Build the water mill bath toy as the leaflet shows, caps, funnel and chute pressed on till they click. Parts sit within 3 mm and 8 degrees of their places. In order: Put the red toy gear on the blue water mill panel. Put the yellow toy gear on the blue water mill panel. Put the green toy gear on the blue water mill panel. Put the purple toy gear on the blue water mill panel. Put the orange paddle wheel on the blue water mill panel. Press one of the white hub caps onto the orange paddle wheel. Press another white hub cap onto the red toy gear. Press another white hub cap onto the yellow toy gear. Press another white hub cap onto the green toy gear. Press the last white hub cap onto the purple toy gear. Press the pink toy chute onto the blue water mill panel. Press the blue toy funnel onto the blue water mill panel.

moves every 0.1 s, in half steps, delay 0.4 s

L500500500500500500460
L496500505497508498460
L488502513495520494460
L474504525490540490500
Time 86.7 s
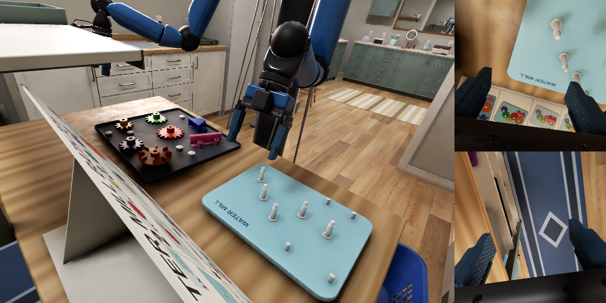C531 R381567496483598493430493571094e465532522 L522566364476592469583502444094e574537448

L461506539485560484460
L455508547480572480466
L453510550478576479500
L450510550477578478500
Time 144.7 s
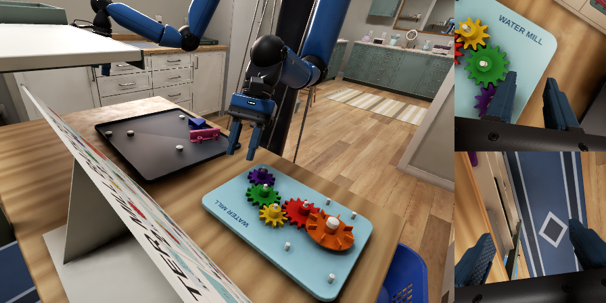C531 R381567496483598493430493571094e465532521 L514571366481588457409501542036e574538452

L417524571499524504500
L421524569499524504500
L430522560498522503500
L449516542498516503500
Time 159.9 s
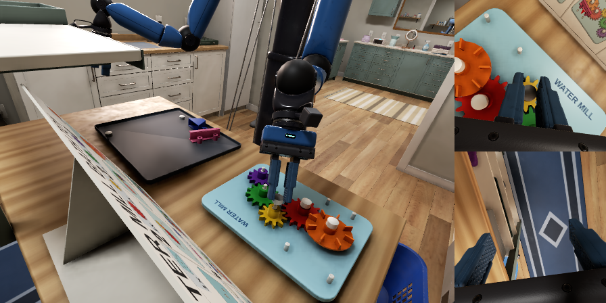C531 R381567496483598493430493571094e465532522 L534575335492582443401499512019e572536440

L498514499501500498500
L498518499
L500518500
L500518503
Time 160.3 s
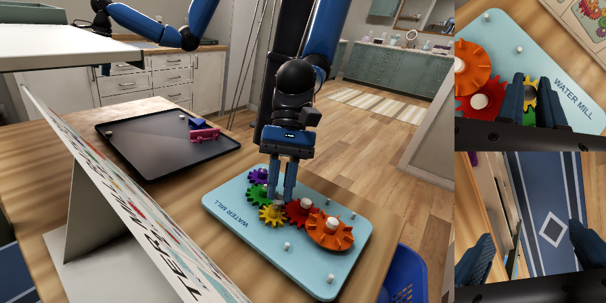C531 R381567496483598493430493571094e465532522 L534575335492582443401500512019e572536440

L500516500
L500516500
hold
R500500497
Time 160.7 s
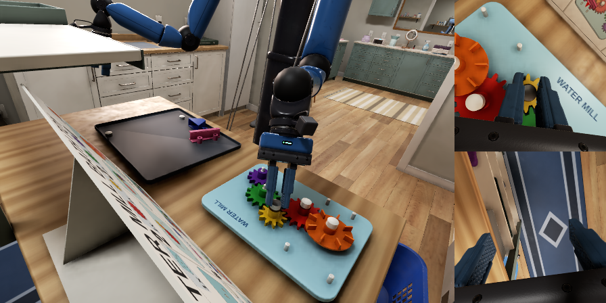C531 R381567496483598493430493571094e465532522 L534579335493582443401500512019e572535440

hold
L500512500
L500504500
L500498500
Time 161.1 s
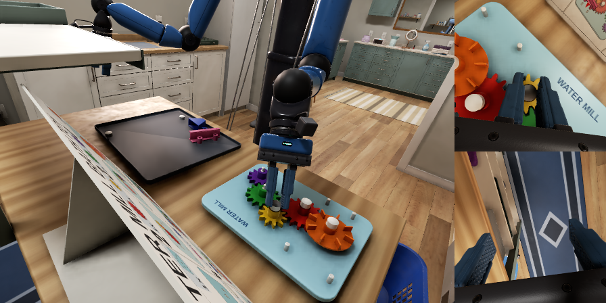C531 R381567497483598492430493571094e465531522 L534579335493581442401500512019e572535440

L499496502
hold
hold
L500494500500500500511
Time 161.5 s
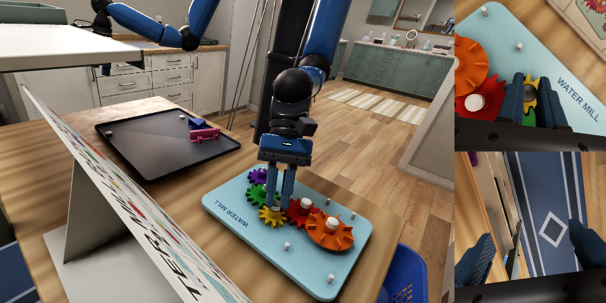C531 R381567496483598493430493571094e465532522 L534579335493582443401500512019e572536440

hold
hold
hold
L500498503
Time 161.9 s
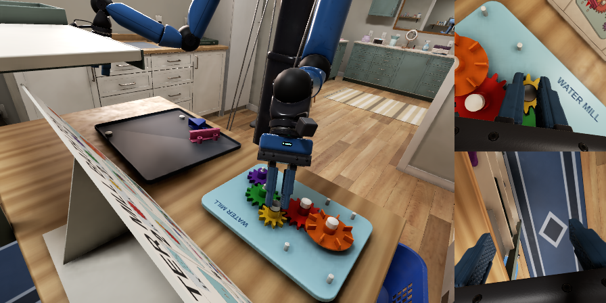C531 R381567496483598493430493571094e465532522 L534579335493582443401500512019e572536440

hold
L500498503
L498486506
L492474514502504501506
